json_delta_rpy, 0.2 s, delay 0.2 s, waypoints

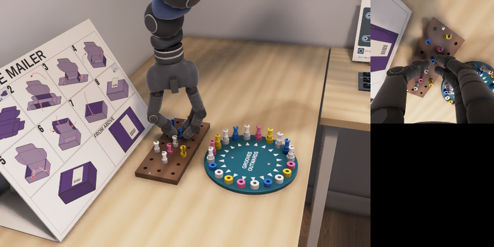R 787 -161 46, -3 -6 -100, -88 -47 6, 11, tips 0 -18 177, 15 16 178, -15 16 178. Base. Camera 477 541 538, 33 -78 -53, -93 -36 -5

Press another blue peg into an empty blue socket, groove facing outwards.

{"arm": {"position": {"x": 0.1, "y": -0.3, "z": -6.1}, "rotation": {"roll": 0.1, "pitch": 0.0, "yaw": 0.0}, "grip": 0.00, "thumb": {"thumb_x": 0.0, "thumb_y": 5.7, "thumb_z": 0.0}, "index": {"index_x": 0.0, "index_y": -5.6, "index_z": 0.0}, "middle": {"middle_x": 0.0, "middle_y": -6.1, "middle_z": 0.0}}, "base": {"forward": -0.4, "left": 0.0, "turn_left": 0.0}}
